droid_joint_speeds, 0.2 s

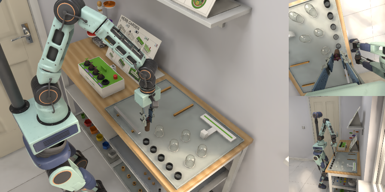R joints 11 21 -33 115 16 47 37, 359 -268 157, 0 0 -100, -100 0 0, 25. Torso joints 409. Base. Camera -151 -935 1058, 44 60 -67, 80 -60 0

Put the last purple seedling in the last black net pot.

[-0.58, -0.38, -0.01, 0.38, -0.25, -0.08, 0.67, 0.82, 0.000, 0.000, 0.000, 0.00]
